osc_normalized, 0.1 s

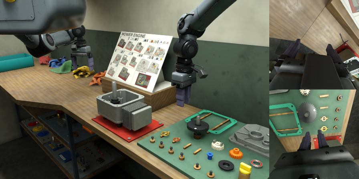R 334 -374 158, -1 0 -100, -90 43 1, 26. L 591 229 193, 0 0 -100, 0 -100 0, 94. Base. Camera -513 -499 521, 88 34 -34, 34 -94 -4

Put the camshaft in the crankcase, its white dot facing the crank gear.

[-0.016, -0.100, -0.027, 0.000, 0.000, 0.000, 0.44, 0.000, 0.000, 0.000, 0.000, 0.000, 0.000, -1.00, 0.000, 0.000, 0.000]
